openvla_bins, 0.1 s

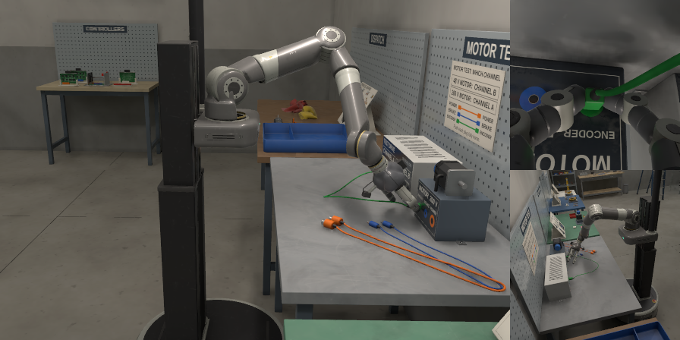R 513 112 1574, 66 69 29, -11 -30 95, 11, tips 0 -20 175, 30 106 171, 0 15 177, -30 106 171. Base. Camera 625, 1 -95 -30

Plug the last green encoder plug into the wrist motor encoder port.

127 128 128 128 128 128 1 128 128 128 128 126 129 128 128 128 128 125 129 128 128 128
